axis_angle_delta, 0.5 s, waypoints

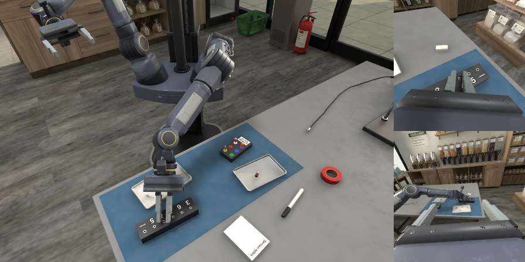R 443 -245 378, 64 74 -22, 75 -66 -3, 110. L 827 93 48, 78 7 -62, 8 -100 -1, 15. Camera 1159 259 701, -73 -12 -68, -12 99 -4

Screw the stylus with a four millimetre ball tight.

right position: 0.0 -0.1 0.0
left position: 0.0 -0.2 0.1; rotation: -0.01 0.00 1.00 25.1; gripper: 0.9
